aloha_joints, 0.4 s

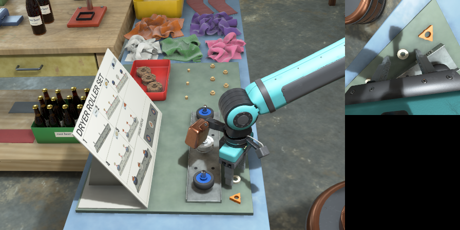R joints -23 -5 118 0 67 43, 540 197 40, 0 0 -100, 34 94 0, 62. Camera 453 1031 882, 23 -76 -60, -97 -24 -7
[-0.393, -0.089, 2.058, -0.006, 1.170, 0.747, 0.56]

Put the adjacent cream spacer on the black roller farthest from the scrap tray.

[-0.394, -0.079, 2.074, -0.006, 1.144, 0.748, 0.38]
